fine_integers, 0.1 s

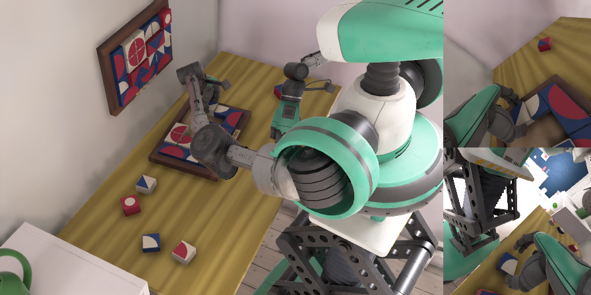R 270 -113 48, 0 0 -100, -41 91 0, 54, tips 15 12 125, 24 81 125, 7 81 126, -10 40 66, -21 39 59. L 572 -123 40, 0 0 -100, -28 96 0, 39, tips 15 -19 124, 24 -73 125, 6 -73 125, -11 -43 56, -22 -42 51. Base. Camera -163 788 1045, 42 -56 -72, -79 -61 1
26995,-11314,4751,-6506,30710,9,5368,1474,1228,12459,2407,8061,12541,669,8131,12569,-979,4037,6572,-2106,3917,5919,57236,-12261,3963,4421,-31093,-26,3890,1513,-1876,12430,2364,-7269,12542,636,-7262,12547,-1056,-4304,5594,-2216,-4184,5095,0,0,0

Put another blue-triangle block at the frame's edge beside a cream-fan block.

26863,-11312,2818,-6529,30782,-48,4389,1474,1728,12459,2407,7561,12541,669,7531,12569,-988,4050,6574,-2116,3928,5883,57241,-12283,3917,4427,-31088,-23,3964,1513,-1776,12430,2364,-7369,12542,636,-7362,12547,-1029,-4280,5602,-2158,-4141,5102,1,-3,-2
